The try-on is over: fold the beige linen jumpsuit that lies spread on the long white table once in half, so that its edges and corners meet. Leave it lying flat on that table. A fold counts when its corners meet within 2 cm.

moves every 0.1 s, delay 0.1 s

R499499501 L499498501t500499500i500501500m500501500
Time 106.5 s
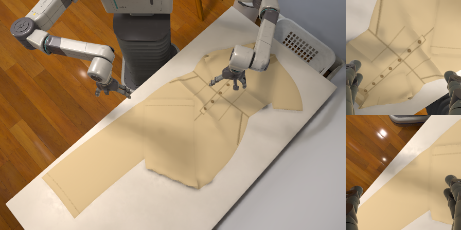C572 R435777367500600500600500498126t500425646i512574647m488574647e353730419 L566768374500600500400500502126t500575645i512426647m488426647e605722459

L504499506500497500500
L511501515500493500500
L519503524500488500500t500498501i500502501m500502501
L525505529500485500500t500494503i500505502m500505502
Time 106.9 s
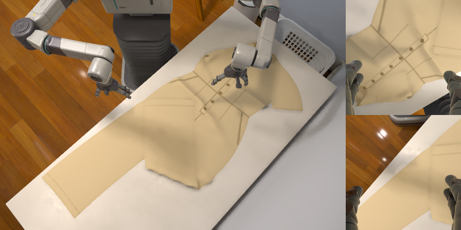C572 R435777367500600500600500498126t500425646i512574647m488574647e353730418 L570768378500600501400500495126t500574646i512427647m488427647e606723463

L528507532500482499500t500498500i500501500m500501500
L528510533501481499500t500492502i500506502m500506502
L526511531501482500500t500502498i500500499m500500499
L526512530500482500500t500499500i500501500m500501500
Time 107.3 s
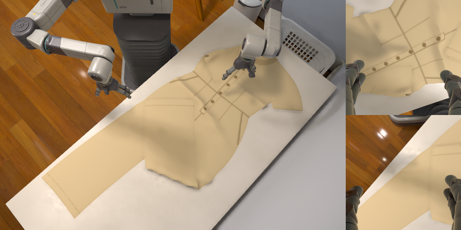C572 R435777368500600500600500498126t500425646i512574647m488574647e353730419 L582772391500600501405501469119t500568647i512431648m488431648e610729477

L526513530500481499500t500491502i500507501m500507501
L525514529501481499500t500498499i500502499m500502499
L523514528501482500500t500500498
L523516527500482500500t500498500i500501500m500501500e496511527
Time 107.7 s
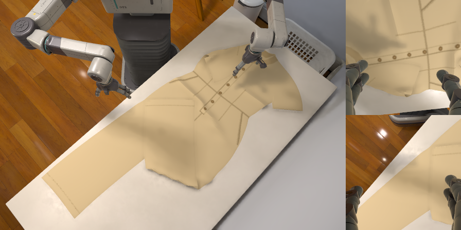C572 R435777368500600500600500498126t500425646i512574647m488574647e353730419 L593779403500600501417501444112t500565647i512435648m488435648e611733492

L522517526500482500500t500486502i500509502m500509502e496511527
Re502502499 L522519526501481500500t500499500i500501500m500501500e495511525
R499497501 L521518525501481499500t500495500i500505500m500505500
L520519524500482499500t500506498i500497498m500497498
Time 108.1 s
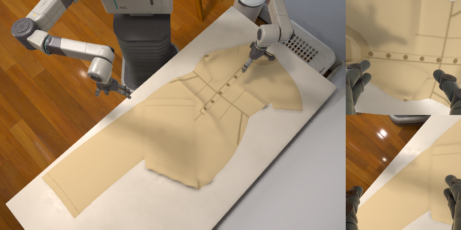C572 R435777367500600500600500498126t500425646i512574647m488574647e353730418 L603787414500600502435501424103t500559648i512439648m488439648e609738505

L519521523500482499500t500502499i500498499m500498499
L519522522500481500500t500492500i500505500m500505500
L518522521500481500500t500500499i500499499m500499499e495506516
L518522521500481499500t500494500i500504500m500504500e495507515
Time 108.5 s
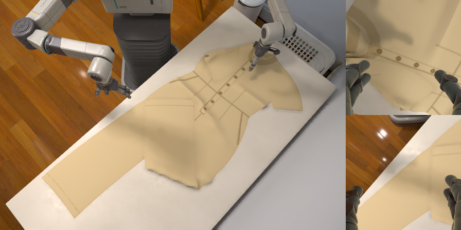C572 R435777368500600500600500498126t500425646i512574647m488574647e353730418 L612797423500600502458502409099t500557647i512441648m488441648e607740515

L517522520500482499500t500503499i500500499m500500499e495506513
L516523520500482500500t500498500i500502500m500502500e496504511
L516524519501481500500t500491500i500508501m500508501e496505510
L515524518500482499500t500499500i500502500m500502500
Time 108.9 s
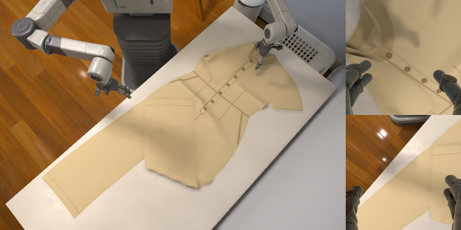C572 R435777368500600500600500498126t500425646i512574647m488574647e353730418 L619807431499600503485503401098t500557646i512442647m488442647e604743522

L514524517500482499500t500495500i500506500m500506500
L514525517500482499500t500505499i500498499m500498499
L513527516500485500500t500497500i500503500m500503500e498504505
L512529515500492500500t500502499i500500499m500500499e498506503
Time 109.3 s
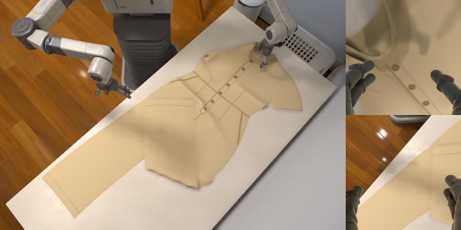C572 R435777368500600500600500498126t500425646i512574647m488574647e353730418 L626818438500600503511503401091t500554646i512446647m488446647e602744526

Re502502499 L510527513t500498500i500503500m500503500e499506500
Re501497500 L507522509t500501500i500499500m500499500e500504499
L503513505t500501500i500499500m500499500
hold
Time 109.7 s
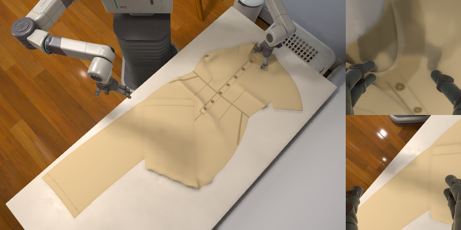C572 R435777367500600500600500498126t500425646i512574647m488574647e353730418 L630830442499600503515503401089t500553646i512447647m488447647e601746527

hold
L499498501
L499498501500499500500
L499499501
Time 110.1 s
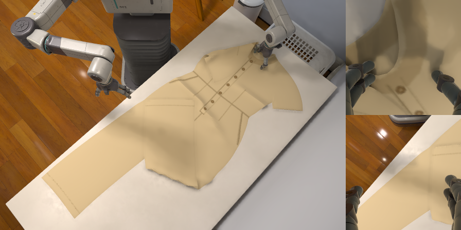C572 R435777367500600500600500498126t500425646i512574647m488574647e353730419 L630831442499600503515503401090t500554646i512447647m488447647e601747527

L499501501
L499503501
L499504501
L499504501
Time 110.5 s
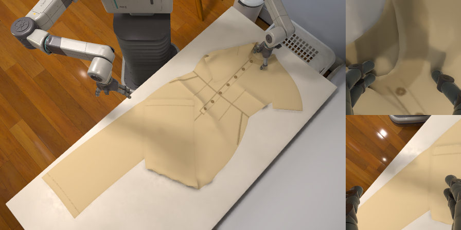C572 R435777368500600500600500498126t500425646i512574647m488574647e353730419 L630832443499600503516503401090t500554646i512447647m488447647e601746526

L499504501
L499502501
hold
L499501501
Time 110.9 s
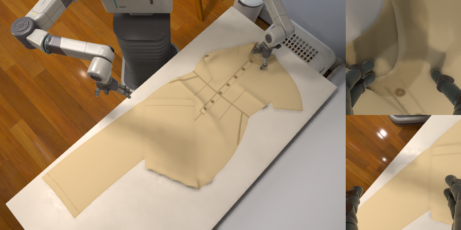C572 R435777368500600500600500498126t500425646i512574647m488574647e353730418 L630832442500600502516502401089t500553646i512447647m488446647e601747526

Lt500502500m500501500
L501501502
L506501503
L513500505t500502500
L522500507
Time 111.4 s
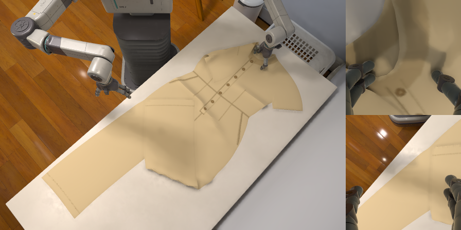C572 R435777368500600500600500498126t500425646i512574647m488574647e353730418 L631832442499600502516502401090t500554645i512447647m488447647e601746526

L528501508
L530501509
L531500510t500499500
L531500510
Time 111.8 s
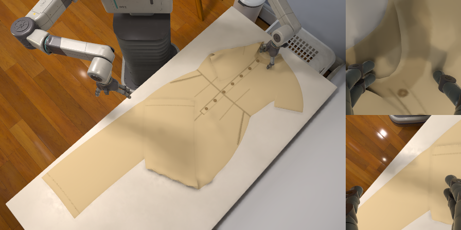C572 R435777368500600500600500498126t500425646i512574647m488574647e353730418 L641832445499600502516502401092t500556645i512447647m488447647e602745524

L529501509t500498500
L523500508t500498501
L517500507t500497501
L509500504
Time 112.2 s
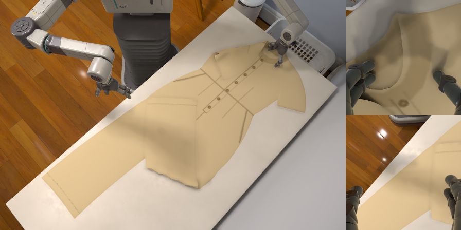C572 R435777368500600500600500498126t500425646i512574647m488574647e353730418 L653832448499600502516502401092t500556645i512447647m488447647e604745521

hold
hold
Lt500497500
L499498501500500500500
L498492500501500500500
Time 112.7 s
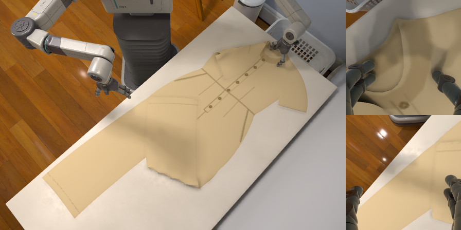C572 R435777368500600500600500498126t500425646i512574647m488574647e353730418 L655832448499600502516502401090t500554645i512447647m488447647e604744520

L496483498
L490481489501499499500
L482489481501499499500t500501500
L477496475t500502500e504500486
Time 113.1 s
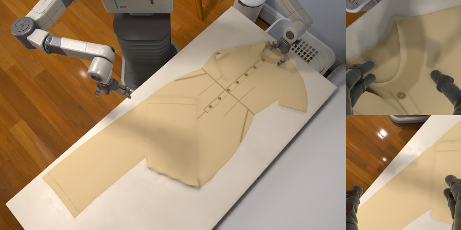C572 R435777368500600500600500498126t500425646i512574647m488574647e353730418 L653827445500600503516503401088t500552645i512447647m488447647e604743520

L476499473
L481503478
L487509486
L493510495500500500500
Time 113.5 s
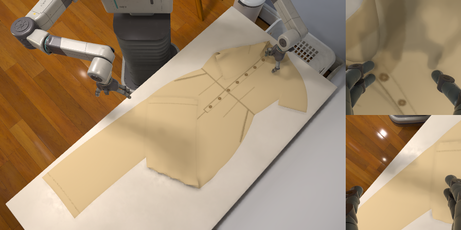C572 R435777367500600500600500498126t500425646i512574647m488574647e353729419 L644829435500600504516504401090t500554645i512447647m488447647e606742515

hold
hold
hold
hold
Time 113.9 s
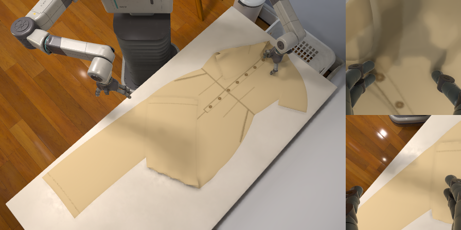C572 R435777368500600500600500498126t500425646i512574647m488574647e353729419 L643831434500600504516504401090t500554645i512447647m488447647e607742513

L499498500
L499499500
L499501501
L499504501
L499505501
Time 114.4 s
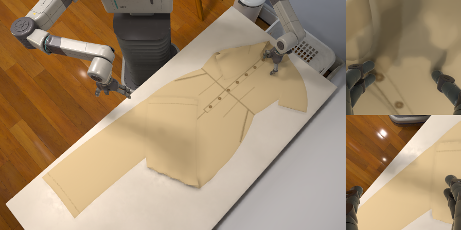C572 R435777367500600500600500498126t500425646i512574647m488574647e353729419 L643831434500600504516504401090t500554645i512447647m488447647e607742513

L499505501
hold
L499503502
L499502502
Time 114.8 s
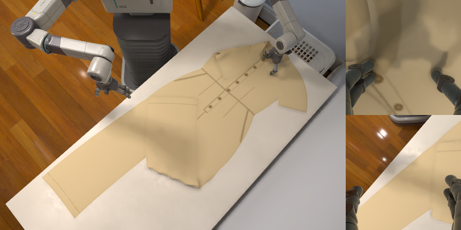C572 R434777368500600500600500498126t500425646i512574647m488574647e353729419 L643832433500600502516502401089t500553645i512447647m488447647e607742513

hold
L499501502t500502501i500501500
L500501502
L503501504
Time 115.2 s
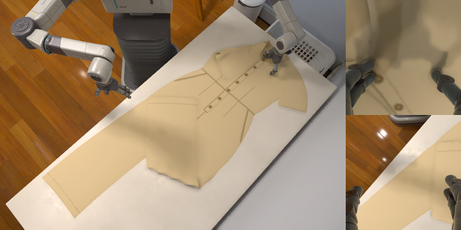C572 R435777368500600500600500498126t500425646i512574647m488574647e353729418 L643832434500600502516502401089t500554646i512447647m488447647e607742513

L506501507
L511501511
L514501514t500499500
L516501516
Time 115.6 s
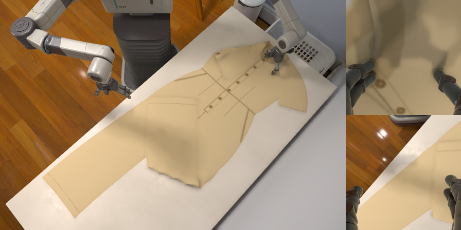C572 R435777367500600500600500498126t500425646i512574647m488574647e353729419 L646832436500600502516502401093t500557646i512447647m488447647e607742514

L516501515t500496500
L513501513t500495500
L509500510t500494500
hold
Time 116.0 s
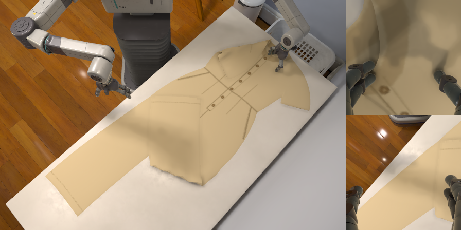C572 R435777368500600500600500498126t500425646i512574647m488574647e353729418 L652832440500600502516502401093t500557645i512447647m488447647e606742515

Lt500494501
L500500502
hold
R501500500500502500500t500503500i500497500m500497500 L500498503m500499500
R509503498500508500500t500504502i500497501m500497501 L499490502501499500500
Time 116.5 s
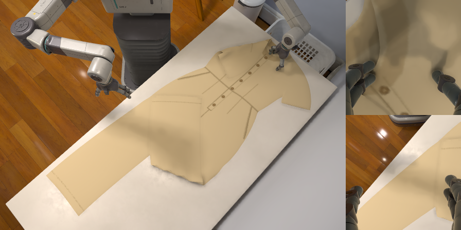C572 R435777367500600500600500498126t500425646i512574647m488574647e353729419 L653832441500600503516503401090t500554645i512447647m488447647e606741515

R518506497500514500500t500513504i500490503m500490503 L495481499501497500500i500502500m500502500
R522507496500518500500t500504499i500496499m500496499 L486476495501495500500t500495500i500505500m500506500e499499504
R521507495499519500500t500504498i500495499m500495499 L475478493501494500500t500489500i500510501m500511501e497500505
R521507495499519500500t500502498i500502499m500502499 L463484494501494500500t500499499i500503500m500503500e497499508
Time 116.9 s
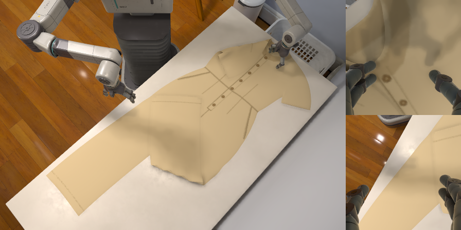C572 R443780365499600501597501477114t500434647i512565648m488565648e359730415 L649825440500600504521504402081t500549646i512450647m488450647e606741517

R522508496499518499500t500506501i500495501m500495501 L454491496500494500500t500497500i500505500m500505500e496498511
R523508496500519499500t500499499i500498499m500498499 L450495496500495500500t500505500i500500499m500500499e496499510
R522508495500519500500t500503499i500493499m500493499 L450497497500496501500t500499500i500502500m500502500e497499507
R522508495500519500500t500508499i500491499m500491499 L450497497500496501500t500497500i500504500m500504500e498500504
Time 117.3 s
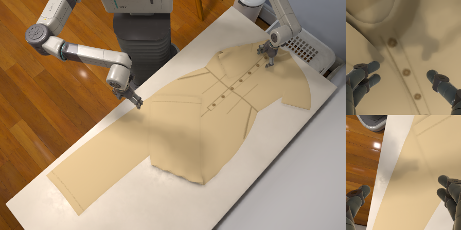C572 R452784363500600501587500451109t500436646i512562647m488562647e367732412 L631822438500600504528504404075t500547646i512455646m488455647e604740522

R523508495499519500500t500504500i500498500m500498500 L449496497500495501500t500490500i500509500m500509500e498501504
R522507496499518500500t500513501i500491501m500491501 L450497496500495501500t500497500i500502500m500502500e500500500
R522508496499518499500t500499500i500496500m500496500 L451498496501496501500t500493499i500506499m500506499e502500496
R522507495499519499500t500503499i500491499m500491499 L451498493501495500500t500499500i500501500m500501500e504501492
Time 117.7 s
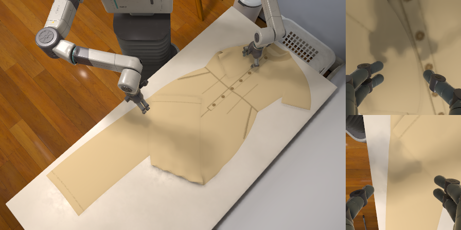C572 R462788360499600500570501429091t500446646i512554647m488554647e377733409 L610822436499600504535504406063t500541646i512460647m488461647e603740525

R522508495500519500500t500506499i500490499m500490499 L455500490500495500500
R522507495500518500500t500509500i500489500m500489500 L466509487t500501500
R522508496499518500500t500509500i500494500m500494500 L477518487500499501500t500499500i500501500m500501500
R520507495499517500500t500507500i500495500m500495500 L487518489t500495500i500504500m500504500
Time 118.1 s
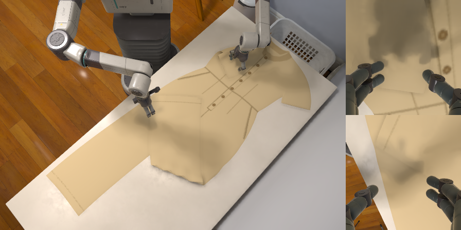C572 R472792358499600501548501412074t500452646i512543647m488543647e387735407 L593825431499600505540505408060t500539646i512462646m488462647e605740520

R517505497499514500500t500507500i500495500m500495500 L492514492t500499500i500501500m500501500
R509502499499508499500t500503500i500499500m500499500 L496507497
Rt500506499i500491499m500491499
Rt500502500i500498500m500498500
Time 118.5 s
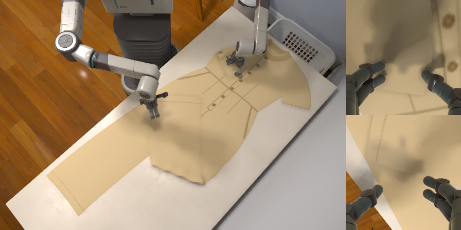C572 R478794356500600500533500405064t500459646i512539647m488539647e395737407 L590830428498600505540505409057t500538646i512463646m488463647e607739513

R499498501500500500500t500507499i500495500m500495500
Rt500501500i500502500m500502500
hold
Ri500502500m500502500
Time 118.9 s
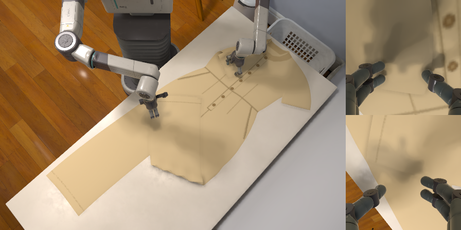C572 R478794356500600500532500405055t500464645i512536646m488536646e395737407 L590830428498600505540505409058t500538646i512463646m488463646e607739513

R498498502
R498497502 L498497501
R498497502 L498496502
hold
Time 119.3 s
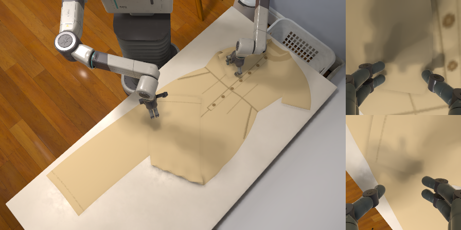C572 R478794356500600500533500405057t500463645i512537646m488537646e395737407 L590830428498600505540505409058t500538646i512463646m488463646e607739513

hold
hold
L499500501
L499503502
L499506502
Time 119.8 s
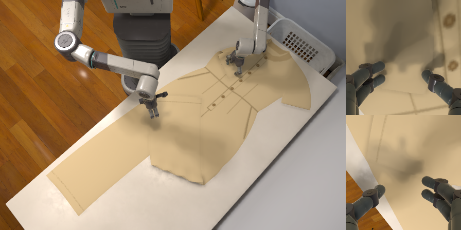C572 R478794356500600500533500405057t500463645i512537646m488537646e395737407 L590830429498600505540505409058t500538646i512463646m488463646e607739513

L499508502
L499508502
hold
L499503502
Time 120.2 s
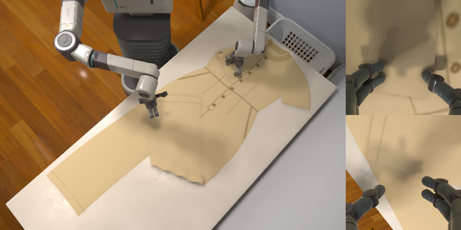C572 R477793356500600500533500405057t500463645i512537646m488537646e395736407 L590832429499600503540503409057t500537645i512463646m488463646e607739513

L499502502t500501501
L499502502
hold
hold
Lt500500501
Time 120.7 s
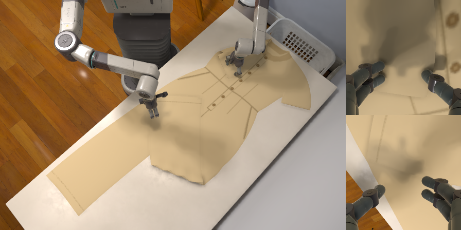C572 R478794356500600500533500405057t500463645i512537646m488537646e395737407 L590832429499600503540504409058t500538645i512463646m488463646e607739513

R499498501 L498502503t500495500i500504500m500504500
L498501505t500489499i500508499m500508499
L497501506t500485498i500511499m500511499
L497501506t500486497i500510498m500510498
L497501505t500488498i500510499m500510499
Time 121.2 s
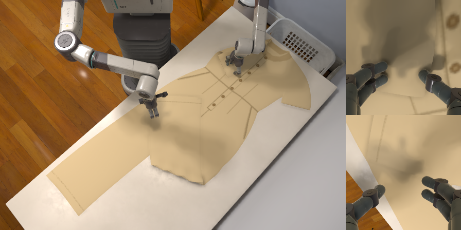C572 R478794356500600500533500405057t500463645i512537646m488537646e395737407 L590832430499600504540504409044t500530645i512469646m488469646e607739514

L498501505t500490498i500509499m500509499
L498500505t500492499i500508499m500508499
L498500505501500500500t500493499i500507499m500507499
L498501504
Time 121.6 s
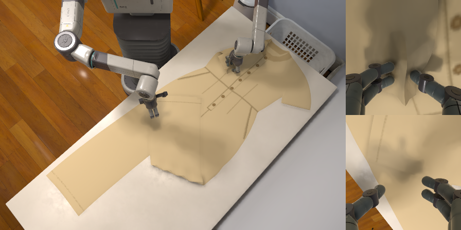C572 R478793356500600500533500405057t500463645i512537646m488537646e395737407 L589832431498600504540505409021t500518642i512479645m488479645e607738514

L498501504501500501500t500495499i500506499m500506499
L498500504t500496500i500505500m500505500
L498501505t500495500i500505500m500505500
L497501505t500494499i500505500m500505499
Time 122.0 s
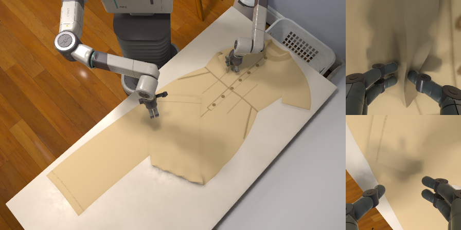C572 R478793356500600500533500405057t500463645i512537646m488537646e395737407 L588832432498600506540506409014t500515642i512484644m488484644e607738515

L497501506t500493498i500505499m500506499
L498502506t500493498i500505499m500507499
L498501505t500493498
Lt500493498i500504499m500507498
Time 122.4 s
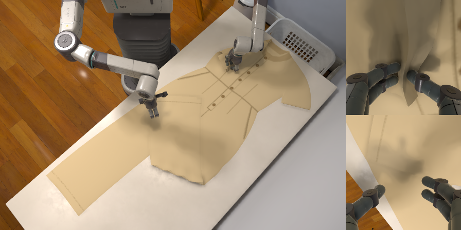C572 R478794356500600500533500405057t500463645i512537646m488537646e395737407 L588832433498600505540506409010t500513643i512488644m488485645e606738516

Lt500492498
Lm500507498
Lm500508498
L499502503i500503500
Lt500492497
L499499501500500500500
L499500502i500503499m500509497
